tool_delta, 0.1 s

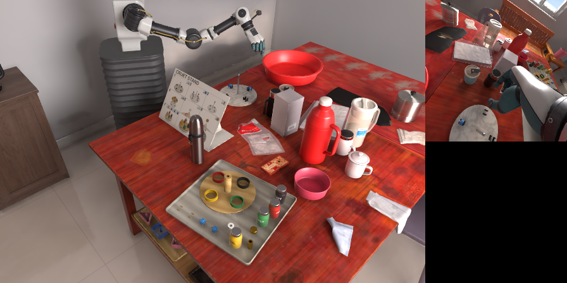R 259 803 1760, 15 98 10, 56 0 -83, 19, tips 15 23 124, 15 71 125, 6 44 74, -10 40 66, -22 39 60. Base. Camera 1124, 0 64 77, 100 0 0

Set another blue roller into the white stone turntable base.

R499501500500500500501t500500500i500500500m499500500r500500500l500500500 B470481507
